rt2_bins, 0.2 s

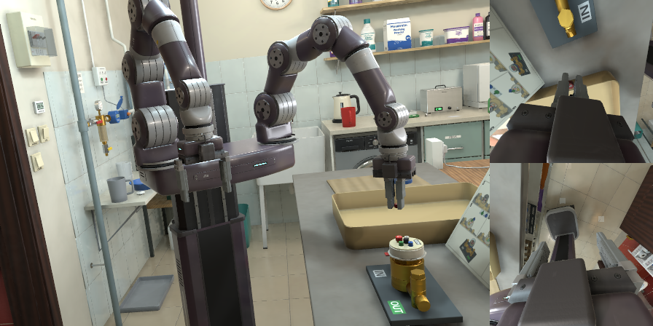R 311 -160 1133, 0 0 -100, 0 -100 0, 94. L 427 305 1019, -1 1 -100, -88 -48 0, 14. Base. Camera 1275 -517 1394, -88 42 -20, 45 89 -11

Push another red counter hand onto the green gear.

0 128 128 128 128 128 128 0 162 97 133 128 128 106 236 128 128 128
